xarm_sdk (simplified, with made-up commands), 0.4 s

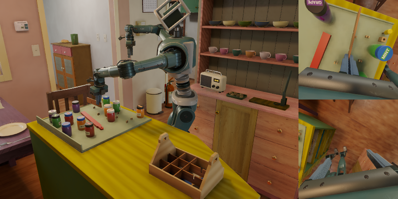R 400 -309 302, 0 0 -100, 0 -100 0, 110. L 536 194 74, 17 -12 -98, -59 -80 0, 3. Base. Camera 54 1612 624, 9 -93 -34, -100 -10 -1
right.set_servo_cartesian([399.6, -309.4, 302.3, -180.0, -0.1, 0.0])
right.set_gripper_position(850)
left.set_servo_cartesian([535.8, 194.4, 73.9, -179.8, -12.0, -36.6])
left.set_gripper_position(20)
base.move(0.0, 0.0, 0.0)

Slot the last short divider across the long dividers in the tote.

right.set_servo_cartesian([399.1, -309.7, 301.3, -180.0, 0.0, 0.0])
left.set_servo_cartesian([520.4, 224.8, 161.0, -179.7, -12.1, -31.9])
left.set_gripper_position(0)
base.move(0.0, -0.1, 0.0)
